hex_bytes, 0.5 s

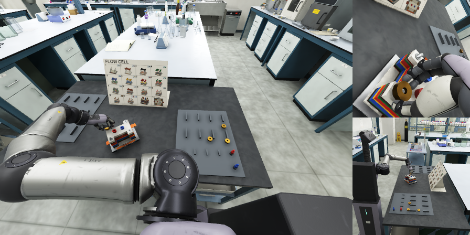R -359 506 374, 0 100 0, 86 0 51, 27, tips 12 20 105, 20 59 105, 5 59 105, -8 34 55. Base. Head -86 49. Camera 605, 0 75 66, 100 0 0

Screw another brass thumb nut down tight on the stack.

7E589A73F7FB7F880991E80F7D88027F883280080082A7FF800800800800800800800800
